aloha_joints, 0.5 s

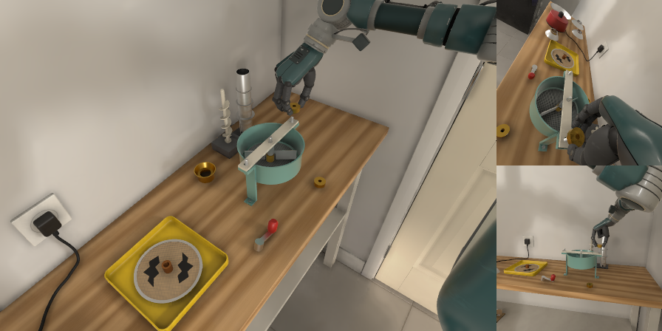R joints 38 55 -39 80 96 -73 -70, 530 -292 184, 1 -1 -100, 25 97 -1, 22, tips 15 29 124, 24 66 125, 7 66 125, -10 42 56, -22 41 51. Torso joints 900. Base. Camera 122 220 640, 53 -46 -71, -69 -73 -4
[0.657, 0.967, -0.685, 1.388, 1.681, -1.273, -1.216, 0.23, 0.015, 0.029, 0.124, 0.024, 0.066, 0.125, 0.007, 0.066, 0.125, -0.010, 0.042, 0.056, -0.022, 0.041, 0.051, 0.900, 0.000, 0.000, 0.000]

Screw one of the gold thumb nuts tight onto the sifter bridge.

[0.664, 0.967, -0.683, 1.391, 1.683, -1.282, -1.209, 0.08, 0.016, 0.043, 0.121, 0.022, 0.060, 0.123, 0.006, 0.060, 0.123, -0.010, 0.043, 0.056, -0.021, 0.041, 0.051, 0.900, 0.000, 0.000, 0.000]
